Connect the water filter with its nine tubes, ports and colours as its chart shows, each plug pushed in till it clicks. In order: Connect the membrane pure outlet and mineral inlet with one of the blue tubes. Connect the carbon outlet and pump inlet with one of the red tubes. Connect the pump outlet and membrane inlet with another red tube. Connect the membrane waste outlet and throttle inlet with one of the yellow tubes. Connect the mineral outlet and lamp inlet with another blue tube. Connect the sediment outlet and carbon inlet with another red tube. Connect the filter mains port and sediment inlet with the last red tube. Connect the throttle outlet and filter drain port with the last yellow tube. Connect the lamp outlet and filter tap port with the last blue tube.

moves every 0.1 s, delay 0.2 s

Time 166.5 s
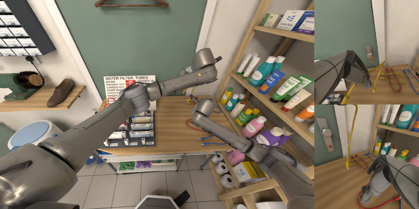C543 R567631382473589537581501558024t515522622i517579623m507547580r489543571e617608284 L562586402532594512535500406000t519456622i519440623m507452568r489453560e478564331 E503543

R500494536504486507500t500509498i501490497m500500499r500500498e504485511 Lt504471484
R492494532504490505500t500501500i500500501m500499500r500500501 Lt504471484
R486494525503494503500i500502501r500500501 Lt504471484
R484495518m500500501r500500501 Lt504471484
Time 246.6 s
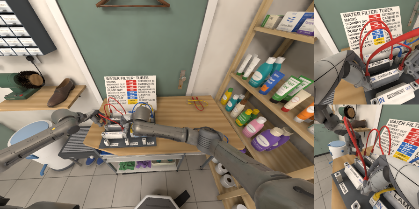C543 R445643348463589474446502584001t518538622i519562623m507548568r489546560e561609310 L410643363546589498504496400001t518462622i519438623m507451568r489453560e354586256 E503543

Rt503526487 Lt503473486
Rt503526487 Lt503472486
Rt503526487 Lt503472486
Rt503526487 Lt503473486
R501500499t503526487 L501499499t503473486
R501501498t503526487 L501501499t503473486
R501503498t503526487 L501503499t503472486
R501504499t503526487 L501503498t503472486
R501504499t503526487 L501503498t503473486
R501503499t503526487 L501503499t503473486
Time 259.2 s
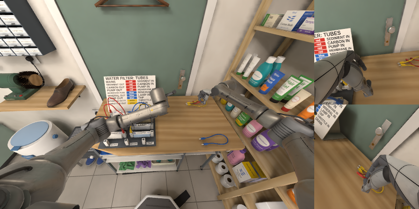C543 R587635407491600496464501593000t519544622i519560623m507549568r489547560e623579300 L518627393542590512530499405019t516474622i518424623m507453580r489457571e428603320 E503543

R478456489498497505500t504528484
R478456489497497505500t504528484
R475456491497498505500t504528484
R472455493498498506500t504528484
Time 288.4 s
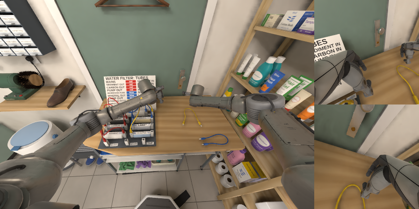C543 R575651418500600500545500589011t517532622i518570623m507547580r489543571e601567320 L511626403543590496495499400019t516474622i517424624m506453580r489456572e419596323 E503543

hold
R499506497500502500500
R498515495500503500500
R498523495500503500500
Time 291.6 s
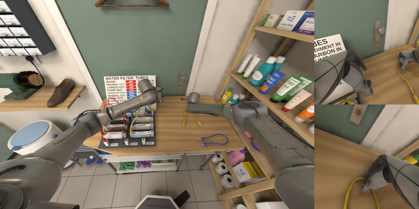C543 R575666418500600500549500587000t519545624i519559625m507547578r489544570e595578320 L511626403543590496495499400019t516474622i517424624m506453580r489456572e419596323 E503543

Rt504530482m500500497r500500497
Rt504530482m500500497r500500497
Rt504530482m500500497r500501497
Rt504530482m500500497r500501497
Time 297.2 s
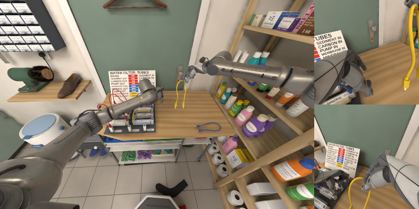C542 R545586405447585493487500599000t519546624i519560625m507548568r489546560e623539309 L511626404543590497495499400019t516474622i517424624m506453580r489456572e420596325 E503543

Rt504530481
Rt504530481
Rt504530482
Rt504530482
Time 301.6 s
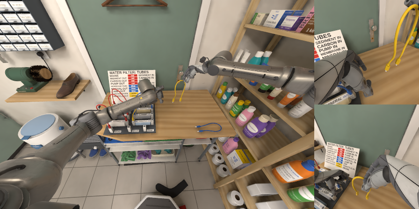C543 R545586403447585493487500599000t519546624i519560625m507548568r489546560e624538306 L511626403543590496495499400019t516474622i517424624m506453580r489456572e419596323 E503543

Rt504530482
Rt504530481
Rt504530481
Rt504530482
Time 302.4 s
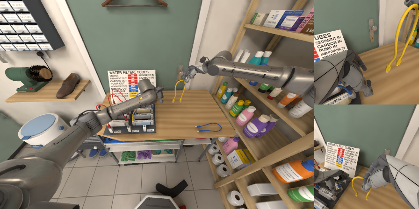C543 R545586403447585493487500599000t519546624i519560625m507548568r489546560e624538306 L512626403542590496495498400019t516474622i517424624m506453580r489456572e420596323 E503543

Rt504530482 L538502501500499509500
Rt504530482 L534503499500500506500
Rt504530482 L526502498500500503500
Rt504530481 L516501498
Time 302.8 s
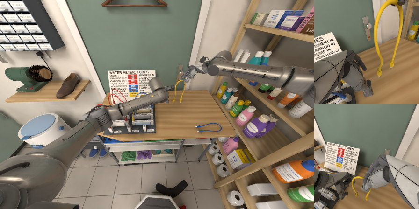C543 R545586403447585493487500599000t519546624i519560625m507548568r489546560e624538306 L523627404532595495496497400019t516474622i517424624m506453580r489456572e434592328 E503543

Rt504530481 L510500498
Rt504530482
Rt504530482 L501499499
Rt504530482
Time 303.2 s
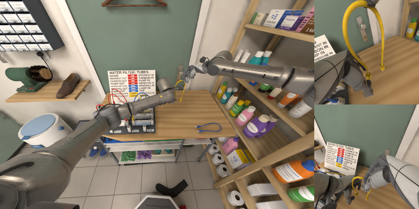C543 R544586403447585493487500599000t519546624i519560625m507548568r489546560e624538306 L532628403529596495496496400019t516474622i517424624m506453580r489456572e443591329 E503543

Rt504530481
Rt504530481 Lt500498500i500503500
Rt504530482 Lt501495500i501506500
Rt504530482
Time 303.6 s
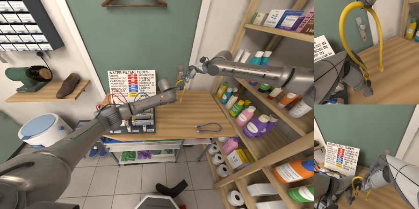C543 R544586403447585493487500599000t519546624i519560625m507548568r489546560e624538306 L533628403529596495496496400019t516474622i517424624m506453580r489456572e443591328 E503543

Rt504530482 Lt501495500i501506500
Rt504530481 Lt501495500i501506500
Rt504530481 Lt501495500i501506499
Rt504530482 Lt501495500i501506499
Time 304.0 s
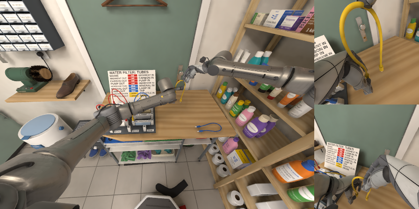C543 R545586403447585493487500599000t519546624i519560625m507548568r489546560e624538306 L533628403529596495496496400010t517468622i518431624m506453580r489456572e443591328 E503543

Rt504530482 Lt501495500i500506500
Rt504530482 Lt501495500
Rt504530481 Lt501491497i501509495m500500499r500500498
Rt504530481 Lt502482492i504518488m500500496r500500497
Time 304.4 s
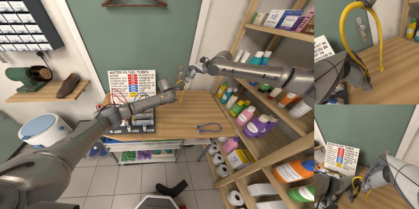C543 R545586403447585493487500599000t519546624i519560625m507548568r489546560e624538306 L532628403529596495496496400002t517463623i519436625m506453580r489456572e443591328 E503543

Rt504530482 Lt503474487i506525482r500500497
Rt504530482 Lt502474488i505523485m500500497r500500497
Rt504530482 Lt503473488i506524485m500500497r500500497
Rt504530481 Lt503473487m500500497r500500497
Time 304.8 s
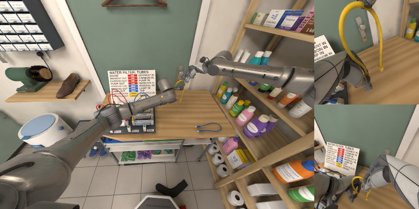C543 R545586403447585493487500599000t519546624i519560625m507548568r489546560e624538306 L532628403529596495496496400001t518462622i519438623m507453576r489456569e443591328 E503543

Rt504530481 Lt503473487m500500497r500500497
Rt504530482 Lt503474487m500500497r500499497
Rt504529482 Lt503474487m500500497r500499497
Rt502518489i504481487m500500502r500499503 Lt503474487m500500497r500499497
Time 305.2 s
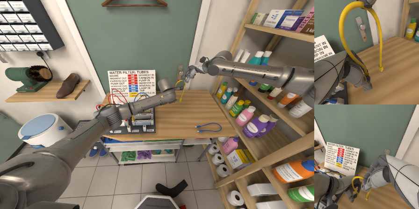C543 R545586403447585493487500599000t519546624i519560625m507548568r489546560e624538306 L532628403529596495496496400000t518462622i519438623m507453573r489456565e443591328 E503543

Rt499497496i500500495m500499507r500497506 Lt503474487m500499497r500499498
Rt497482498i498514498m500499510r500499508 Lt502474487i505525484
Rt497480500i498517500m500499505r500500507 Lt502474487r500498499
Rt497483501i498515502m500500502r500500505 Lt502474487
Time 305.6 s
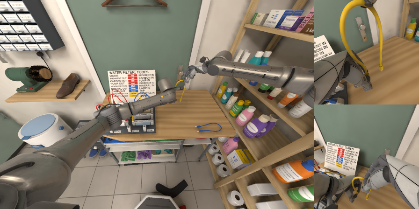C543 R544586403447585493487500599000t519543621i519560622m507547573r489544565e624538306 L532628403529596495496496400001t518462622i519438623m507452569r489455561e443591328 E503543

Rt499494501i499505501m500500503r500499503 Lt503474487
Lt502474487
Rt500501500i500499500 Lt502474488
Lt502474488
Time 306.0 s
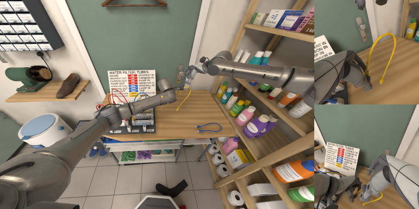C543 R544586403447585493487500599020t515525622i517576624m507547579r489543571e624538306 L532628403529596495496496400001t518462622i520438623m507452568r489453560e443591328 E503543

Lt502474487
Lt502474487
Lt502474487
Lt502474487
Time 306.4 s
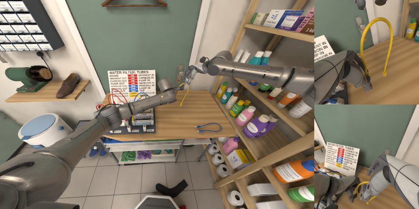C543 R545586403447585493487500599019t516526622i517576624m507547580r489543571e624538306 L533628403529596495496496400001t518462622i520438623m507452568r489453560e443591329 E503543

R499498499 Lt502474488
R503494499 Lt502474488
R511490501 Lt502474487
R528496506500500502500 L499495499500501501500t502474487
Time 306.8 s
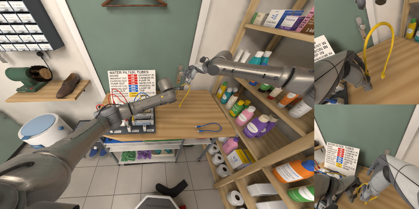C543 R545586403447585493487500599019t516526622i517576624m507547580r489543571e624538306 L533628403529596495496496400001t518462622i520438623m507452568r489453560e443591328 E503543

R544507511500500504500 L499490501t502474487e502489505
R551521514500500505500 L500483504500503503500t502474488
R547532514500500505500 L500477505499504505500t502474488
R533545511500500506500 L500472506499505505500t502474487
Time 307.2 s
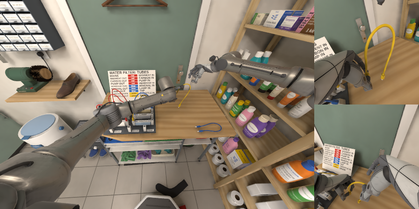C543 R559587407444583493487500599019t516526622i517576624m507547580r489543571e627539304 L533626404528596495495496400001t518462622i520438623m507452568r489453560e444590330 E503543

R519554507500501506500 L499471507499505505500t503474487
R506559502500501505500e489541505 L498474506499504505500t503474487
R498559499501501504500e486542507 L499479503499503504500t503474488
R495557498501500504500e483542505 L499485501500502502500t503474488
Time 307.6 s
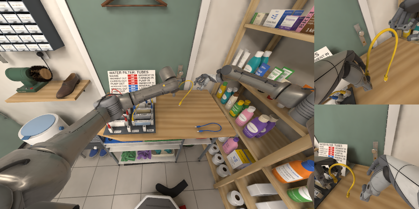C543 R571607412437577493487499599019t516526622i517576624m507547580r489543571e626554304 L532615407520598492488494401001t518462622i520438623m507452568r489453560e446580333 E503543

R494552498500500504500e480538506 L499490501500502501500t503474488
R494540498500501503500 L498495500t503474487
R495525499500501502500 Lt503474487
R497511498 Lt503474487
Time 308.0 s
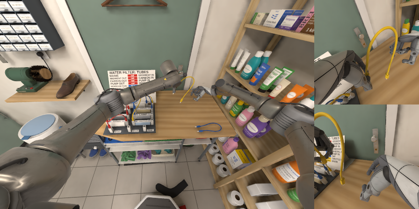C543 R569631412432573493488498599019t516526622i517576624m507547580r489543571e620573305 L532610408516598491485493401001t518462622i520438623m507452568r489453560e448574335 E503543

Lt503474488
Lt503474488
Lt503474488
L499499499t503474487
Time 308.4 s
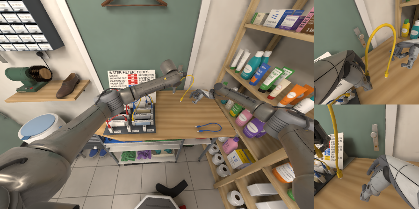C543 R569635412431572493488498599019t516526622i517576624m507547580r489543571e618575306 L532610408516598491485493401001t518462622i520438623m507452568r489453560e448574335 E503543

Lt503474487
Lt503474487
Lt503474488
Lt503474488
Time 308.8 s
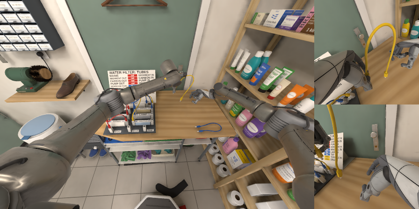C543 R569635412431572493488498599019t516526622i517576624m507547580r489543571e618575305 L532610408516598491485493401001t518462622i520438623m507452568r489453560e448574335 E503543

Lt503474488
Lt503474487
Lt503474487
R493495497 Lt503474487
R483490494501500499500 Lt503474488
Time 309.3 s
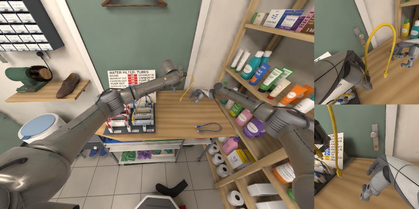C543 R569635412431572493488498599019t516526622i517576624m507547580r489543571e618575306 L532610408516598491485493401001t518462622i520438623m507452568r489453560e448574335 E503543

R472486492501500498500 Lt503474488
R464484490500500498500 Lt503474487
R462485490e497481509 Lt503474487
R467488492 Lt503474487
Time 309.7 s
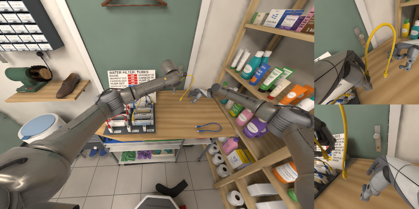C543 R563632410432573494488497599019t516526622i517576624m507547580r489543571e620572305 L532610408516598491485493401001t518462622i520438623m507452568r489453560e448574335 E503543

R475492494 Lt503474488
R483495496 Lt503474488
R490496497 Lt503474487
Lt503474487
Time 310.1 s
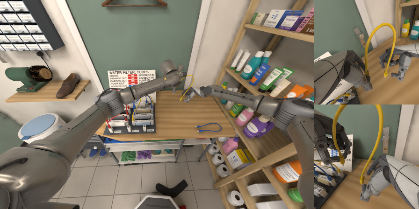C543 R550627408433574493488498599019t516526622i517576624m507547580r489543571e620564308 L532610408516598491485493401001t518462622i520438623m507452568r489453560e448574335 E503543

Lt503474487
Lt503474488
Lt503474488
Rt501503500i501496500 Lt503474487
Rt501505500i501495500 Lt503474487
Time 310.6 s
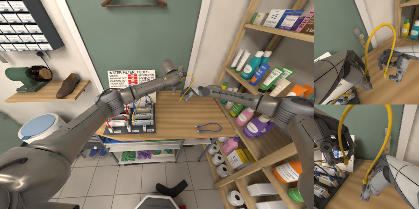C543 R548627407433574493488498599019t516526622i517576624m507547580r489543571e620563308 L532610408516598491485493401001t518462622i520438623m507452568r489453560e448574335 E503543

Ri501495500 Lt503474487
Rt501505500i501495500 Lt503474488
Rt501505500i500495500 Lt503474488
Rt501505500i500495500 Lt503474487
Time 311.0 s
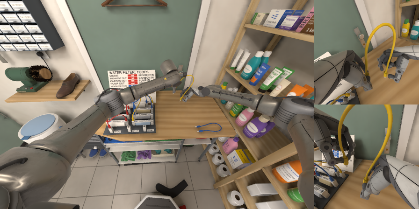C543 R548627407433573493488498599012t516530622i518570624m507547580r489543571e620563308 L532610408516598491485493401001t518462622i520438623m507452568r489453560e448574335 E503543

Rt501505500i500495500 Lt503474487
Rt501505500i501495500 Lt503474487
Rt501505500i501494500 Lt503474488
Rt501509497i502490495m500500499r500500499 Lt503474488
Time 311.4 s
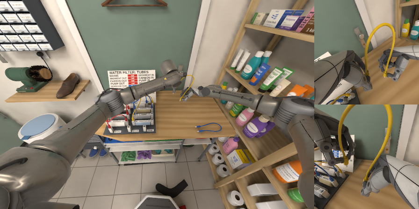C543 R548627407433573493488498599003t517536622i518565624m507547580r489543571e620563308 L532610408516598491485493401001t518462622i520438623m507452568r489453560e448574335 E503543

Rt502518492i504481488m500500497r500500497 Lt503474487
Rt503526487i505475482m500500496 Lt503474487
Rt503526487i505477484r500500497 Lt503474487
Rt503527487i505476484m500500497r500500497 Lt503474488
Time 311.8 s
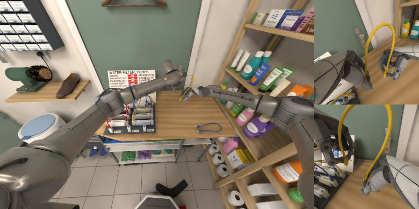C543 R548627407433573493488498599001t518538622i519562623m507547578r489543569e620563308 L532610408516598491485493401001t518462622i520438623m507452568r489453560e448574335 E503543

Rt503527487m500500497r500500497 Lt503474488
Rt503527487m500500497r500500497 Lt503474487
Rt503527487m500500497r500501497 Lt503474487
R495499496501499499500t503527487m500500497r500501497 L491499494t503474487
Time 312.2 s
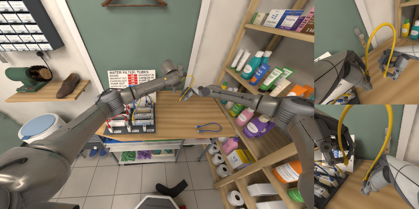C543 R548627407433573493488498599000t518538622i520562623m507547574r489543565e620563308 L532610408516598491485493401001t518462622i520438623m507452568r489453560e448574335 E503543

R488499493501497498500t503527487m500500497r500501497 L478499486500500498500t503474488
R477499488502494496500t503527487m500501497r500501498 L461500477500500496500t503474488
R466501481502491494500t503527487 L446500468500499495500t503474487e438520488
R459502477503489494500t503527487m500501498r500502499 L437500463499499494500t503474487
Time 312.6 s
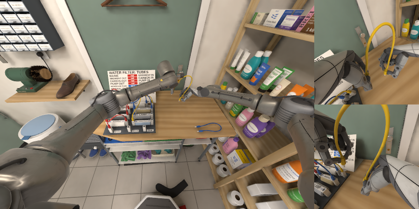C543 R544627406434575492485497599000t518538622i520562623m507547570r489545562e619563308 L526610405518598491485494401001t518462622i520438623m507452568r489453560e442576335 E503543

R457501476503488494500t503527487e486495511 L435501461498500494500t503474487
R458502475502488494500t503527487e483495514 L436502461498500494500t503474488
R458502476502488494500t503527487i504476485 L437501462498500494500t503474488
R458503476501488495500t503527487 L437501462498500494500t503474488
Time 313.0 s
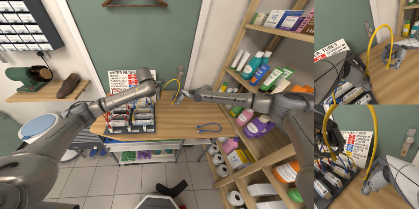C543 R529629397443581485469495595001t518538622i520562623m507548567r489547560e617560312 L502610390526596492486495401001t518462622i520438623m507452568r489453560e415586327 E503543

R458503475501487495500t503527487 L437501462499500495500t503474487
R458503475501487495500t504527487 L437502461499500495500t503474487e439497449
R457502475500487495500t504527487 L437504461498500494500t503474488e440491443
R458503476500487496500t504527487 L442513464498500494500t503474488
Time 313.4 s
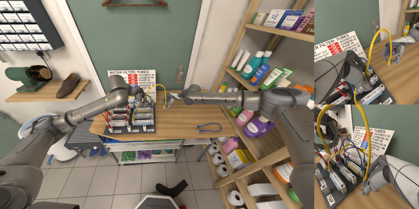C543 R510630386455586476449497586001t518538622i520562623m507548567r489547560e607559318 L473610373535593492487497401001t518462622i520438623m507452568r489453560e380590303 E503543

R460505476500487496500t504527487 L450527469499500495500t503474488
R468509481500489497500t504527487e472504512 L465541478499500497500t503474488
R479516487499493498500t504527487 L482552488t503474488
R491520493499497499500t504527487 L495551496t503474488
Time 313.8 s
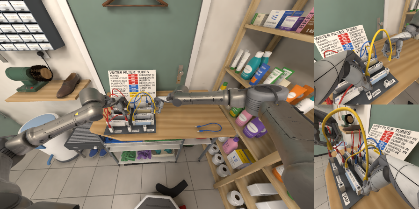C543 R495632378464588469436500577001t518538622i520562623m507548567r489547560e599559323 L454618361541591491487496401001t518462622i520438623m507452568r489453560e365589285 E503543

R498518497500499500500t504527487 L500542498t503474488
R501513498t504527487 L501530498t503473488
R501508498t504527487 L501519498t503473487
R500504498t504527487 L501511498t503473487
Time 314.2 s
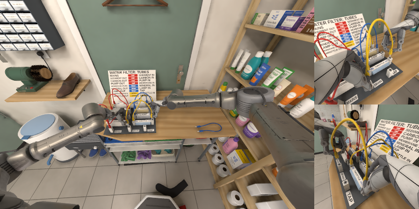C543 R491640375467588467432502574001t518538622i520562623m507548567r489547560e593563325 L451638359542590490487495401001t518462622i520438623m507452568r489453560e365597274 E503543

Rt504527487 Lt503473487
Rt504527487 Lt503473487
Rt504527487 Lt503473487
Rt504527487 Lt503473487
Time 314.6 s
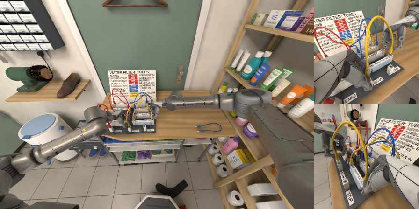C543 R491642375467588467432502574001t518538622i520562623m507548567r489547560e592565325 L451642360541591491487496401001t518461622i520438623m507452568r489453560e366600273 E503543

Rt504527487 L501499499t503473487
R501499498t504527487 Lt503473487
R503500498t504527487 Lt503473487
Rt504527487 Lt503473487
Rt504527487 Lt503473487
Rt504527487 Lt503473487
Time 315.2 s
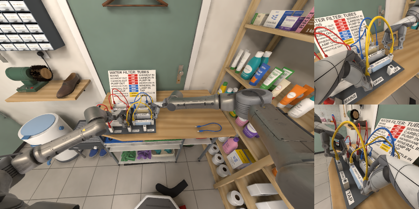C543 R492642375467588467432502574001t518538622i520562623m507548567r489547560e593565325 L451642360541591491487496401001t518461622i520438623m507452568r489453560e366600273 E503543

Lt503473487
Lt503473487
Lt503473487
Lt503473487
Lt503473487
Lt503473487
Lt503473487
Lt503473487
Lt503473487
Lt503473487
Lt503473487
Lt503473487
Lt503473487
Lt503473487
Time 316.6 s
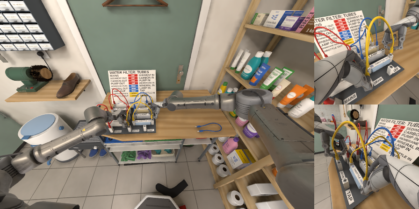C543 R492642375467588467432502574001t518538622i520562623m507548567r489547560e593565325 L451642360541591491487496401001t518461622i520438623m507452568r489453560e366600273 E503543

Lt503473487
Lt503473487
Lt503473487
Lt503473487
Lt503473487
Lt503473487
R502500498 L501502499t503473487
R503501499 L501504500t503473487
R502502499 L501504500t503473487
